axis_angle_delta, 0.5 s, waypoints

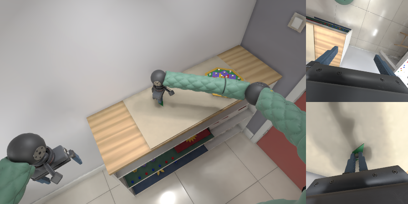R 852 -171 29, 0 0 -100, -55 84 0, 11. L 626 397 323, 0 0 -100, 0 100 0, 110. Base. Camera 264 186 990, 51 -26 -82, -55 -83 -8

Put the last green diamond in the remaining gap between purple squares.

right position: -1.2 -2.5 4.3; rotation: -0.04 -0.01 -1.00 3.4; gripper: 0.0
left position: 0.0 0.0 0.0; rotation: 0.97 -0.24 0.00 0.1
base: 0.0 0.0 0.0
